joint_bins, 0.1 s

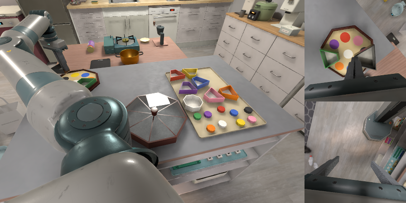R joints -13 125 28 117 -55 84 -142, 433 -392 296, 0 0 -100, 0 100 0, 128. L joints 88 118 -83 47 87 -94 -32, -24 965 98, 1 0 -100, -63 77 0, 3. Torso joints 646. Base. Head 62 44. Camera 84 76 537, 34 63 -70, 88 -47 0

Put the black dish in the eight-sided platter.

128 128 128 128 128 128 128 255 128 128 128 129 128 128 129 6 128 123 129 128 128 128
